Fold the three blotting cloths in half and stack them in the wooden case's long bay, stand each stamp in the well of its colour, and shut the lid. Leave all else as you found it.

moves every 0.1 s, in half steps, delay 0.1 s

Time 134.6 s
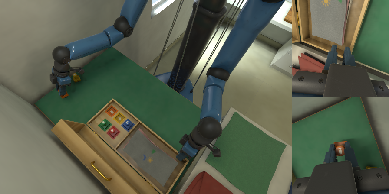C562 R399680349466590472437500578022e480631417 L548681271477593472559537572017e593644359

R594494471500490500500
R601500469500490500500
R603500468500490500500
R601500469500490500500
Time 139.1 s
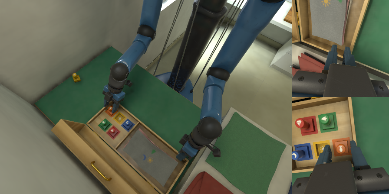C562 R463684329473590466421500562050e509643422 L548681271477593472559537572017e593644359

R453470544500510500500
R435488562500514500500
R427496568500516500500
R426498571500518500500
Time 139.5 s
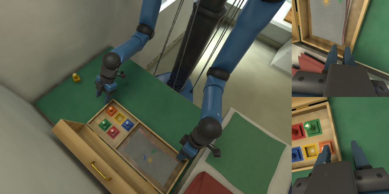C562 R452678340470590468427500568050e507644426 L548681271477593472559537572017e593644359

R427500570500518500500
R427498568500516500500
R427498570502516501500
R427498570502516501500
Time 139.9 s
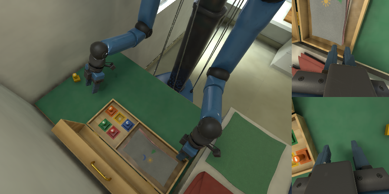C562 R436678355467590472436501577050e505645431 L548681271477593472559537572017e593644359

R427498570500516500500
R427498570500516500500
R427498570501518502500
R431498567501516502500
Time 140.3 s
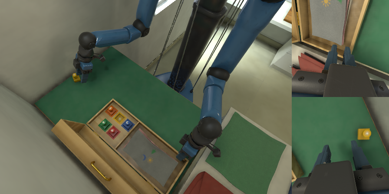C562 R420678371464590476446500584050e501645434 L548681271477593472559537572017e593644359

R442498556500514500500
R456496541500510500500
R477498522
R494500508
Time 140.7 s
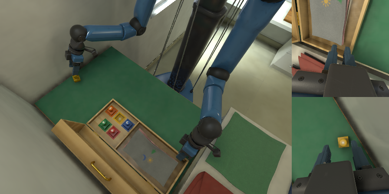C562 R408677382462590480454500589050e496644436 L548681271477593472559537572017e593644359

hold
hold
R498512499
R495526497500502500500
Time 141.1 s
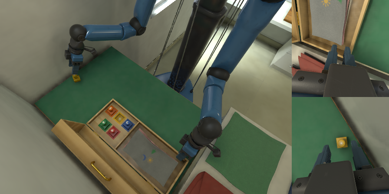C562 R408678383462590480454500589050e496644436 L548681271477593472559537572017e593644359

R493536496
R490542495
R491538497501500502500
R496532499
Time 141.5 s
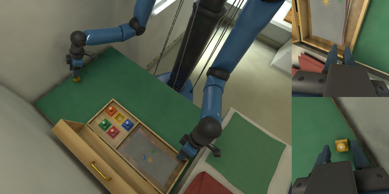C562 R406686382462590480454500589050e496644436 L548681271477593472559537572017e593644359

R498526499
R498522501
R498512501
hold
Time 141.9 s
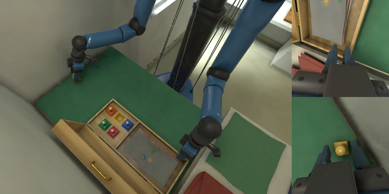C562 R405692382461590480454500589050e496644436 L548681271477593472559537572017e593644359

hold
R502498499500500500460
R502498499500500500460
R500500500500500500460
hold
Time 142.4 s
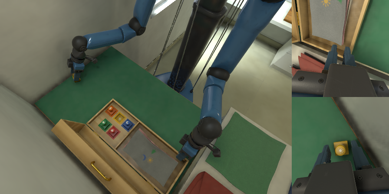C562 R405692381461590480454500589050e496644436 L548681271477593472559537572017e593644359

R500498500500500500460
R500498500500500500467
hold
hold
